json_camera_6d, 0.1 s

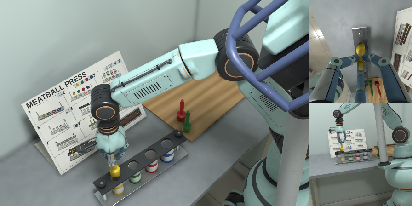R -128 172 1108, 0 69 72, -6 -72 69, 10, tips 0 -12 146, 12 7 146, -11 6 146. Base. Camera 1128, 0 -69 -73
{"arm": {"position": [-0.128, 0.172, 1.108], "rotation": [-0.998, 0.047, -0.042, -0.063, -0.720, 0.691], "gripper": 0.010, "thumb": [0.000, -0.012, 0.146], "index": [0.012, 0.007, 0.146], "middle": [-0.011, 0.006, 0.146]}, "base": [0.000, 0.000, 0.000]}

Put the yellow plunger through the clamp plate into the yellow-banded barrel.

{"arm": {"position": [-0.128, 0.174, 1.111], "rotation": [-0.998, 0.047, -0.043, -0.063, -0.720, 0.691], "gripper": 0.000, "thumb": [0.000, 0.000, 0.140], "index": [-0.003, -0.001, 0.137], "middle": [0.004, -0.002, 0.137]}, "base": [0.000, 0.000, 0.000]}
